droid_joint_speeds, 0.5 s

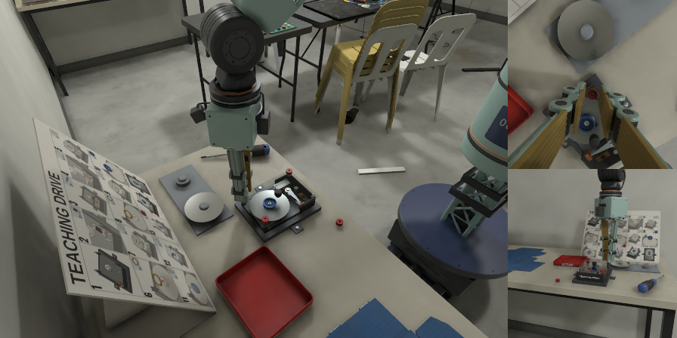R joints 14 57 75 0 48 -150, 949 -226 853, 0 0 -100, -69 -72 0, 23. Torso joints 130. Base. Camera 1180 197 1360, -39 -62 -68, -84 55 -3

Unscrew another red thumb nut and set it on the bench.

[0.00, 0.00, 0.00, 0.00, -0.01, 1.55, 0.87, 0.000, 0.000, 0.000, 0.000]
